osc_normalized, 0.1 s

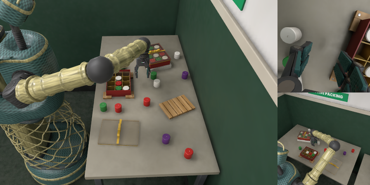R 711 117 99, 0 0 -100, -100 -6 0, 62. Base. Camera 698 -1057 1098, -1 71 -71, 100 2 1

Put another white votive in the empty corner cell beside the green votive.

[0.134, -0.009, -0.021, 0.000, 0.000, 0.000, -0.11, 0.000, 0.000, 0.000]
